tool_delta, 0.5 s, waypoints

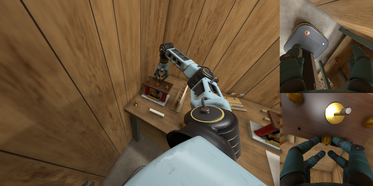R 167 440 615, 0 100 0, -97 0 26, 26, tips 19 -22 130, 19 21 131, -19 11 128, -19 -10 128. L -254 665 -57, 21 92 33, 4 -34 94, 112, tips 19 66 131, 19 -66 131, -19 -66 131, -19 66 131. Base. Head -42 45. Camera 1375, 0 71 71, 100 0 0

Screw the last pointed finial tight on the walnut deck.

R505513500500500415505t500498501i500503500m500512503r500487503 L500500500500500500500 B500500500
